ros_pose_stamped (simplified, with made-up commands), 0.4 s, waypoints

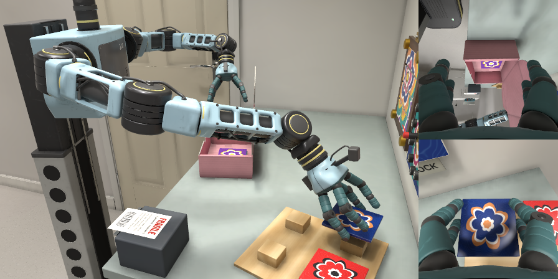R 742 -375 90, 61 -38 -69, -52 -85 0, 68, tips 19 -46 133, 19 39 134, -19 53 132, -19 -53 133. L 433 234 155, 5 -57 -82, 100 2 5, 112, tips 19 66 131, 19 -66 131, -19 -66 131, -19 66 131. Base. Camera 526 -957 517, -13 91 -40, 99 12 -5
right_pose: {position: {x: 0.7419, y: -0.3750, z: 0.0896}, orientation: {x: 0.886, y: -0.250, z: 0.376, w: 0.107}}
right_gripper: {position: 0.0684}
right_thumb: {thumb_x: 0.0185, thumb_y: -0.0455, thumb_z: 0.1332}
right_index: {index_x: 0.0186, index_y: 0.0391, index_z: 0.1341}
right_middle: {middle_x: -0.0186, middle_y: 0.0530, middle_z: 0.1324}
right_ring: {ring_x: -0.0186, ring_y: -0.0535, ring_z: 0.1325}
left_pose: {position: {x: 0.4330, y: 0.2344, z: 0.1553}, orientation: {x: 0.674, y: 0.674, z: -0.193, w: 0.232}}
left_gripper: {position: 0.1117}
left_thumb: {thumb_x: 0.0186, thumb_y: 0.0663, thumb_z: 0.1313}
left_index: {index_x: 0.0186, index_y: -0.0663, index_z: 0.1313}
left_middle: {middle_x: -0.0186, middle_y: -0.0662, middle_z: 0.1310}
left_ring: {ring_x: -0.0186, ring_y: 0.0661, ring_z: 0.1309}
base: {forward: 0.0000, left: 0.0000, turn_left: 0.000}

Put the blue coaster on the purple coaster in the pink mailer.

right_pose: {position: {x: 0.6707, y: -0.3349, z: 0.1416}, orientation: {x: 0.900, y: -0.224, z: 0.362, w: 0.094}}
right_gripper: {position: 0.0678}
right_thumb: {thumb_x: 0.0185, thumb_y: -0.0453, thumb_z: 0.1332}
right_index: {index_x: 0.0186, index_y: 0.0387, index_z: 0.1341}
right_middle: {middle_x: -0.0186, middle_y: 0.0385, middle_z: 0.1335}
right_ring: {ring_x: -0.0186, ring_y: -0.0383, ring_z: 0.1343}
left_pose: {position: {x: 0.4328, y: 0.2344, z: 0.1554}, orientation: {x: 0.674, y: 0.674, z: -0.193, w: 0.232}}
left_index: {index_x: 0.0186, index_y: -0.0656, index_z: 0.1309}
left_middle: {middle_x: -0.0186, middle_y: -0.0654, middle_z: 0.1309}
left_ring: {ring_x: -0.0186, ring_y: 0.0658, ring_z: 0.1310}
base: {forward: -0.0001, left: -0.0001, turn_left: 0.000}
